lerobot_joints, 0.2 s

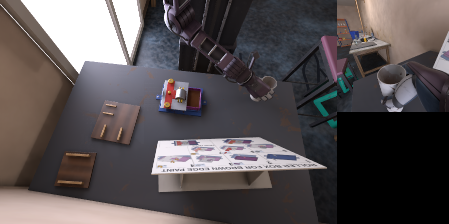R joints -12 -1 -55 85 31 -34 5, 142 243 93, -45 54 -71, 76 65 1, 47, tips 14 10 105, 18 68 105, 3 70 106, -11 69 102, -23 65 92. Torso joints 903. Base. Camera 574 -94 694, -41 -7 -91, -13 99 -1
{"j1.pos": -12.3, "j2.pos": -1.1, "j3.pos": -55.0, "j4.pos": 85.0, "j5.pos": 31.2, "j6.pos": -33.9, "j7.pos": 5.4, "grip.pos": 58, "thumb_x.pos": 14.0, "thumb_y.pos": 9.9, "thumb_z.pos": 104.6, "index_x.pos": 18.0, "index_y.pos": 68.1, "index_z.pos": 105.0, "middle_x.pos": 3.4, "middle_y.pos": 70.0, "middle_z.pos": 105.5, "ring_x.pos": -10.7, "ring_y.pos": 68.7, "ring_z.pos": 102.1, "little_x.pos": -22.9, "little_y.pos": 65.3, "little_z.pos": 91.8, "t1.pos": 902.8, "forward.pos": 0.0, "left.pos": 0.0, "turn_left.pos": 0.0}

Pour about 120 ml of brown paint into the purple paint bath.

{"j1.pos": -12.3, "j2.pos": -1.7, "j3.pos": -55.1, "j4.pos": 83.6, "j5.pos": 31.0, "j6.pos": -33.0, "j7.pos": 5.2, "grip.pos": 39, "thumb_x.pos": 14.3, "thumb_y.pos": 21.8, "thumb_z.pos": 103.5, "index_x.pos": 17.6, "index_y.pos": 62.7, "index_z.pos": 105.3, "middle_x.pos": 3.1, "middle_y.pos": 64.9, "middle_z.pos": 105.4, "ring_x.pos": -10.5, "ring_y.pos": 67.3, "ring_z.pos": 102.0, "little_x.pos": -22.9, "little_y.pos": 65.2, "little_z.pos": 91.8, "t1.pos": 902.8, "forward.pos": 0.0, "left.pos": -0.2, "turn_left.pos": 0.0}
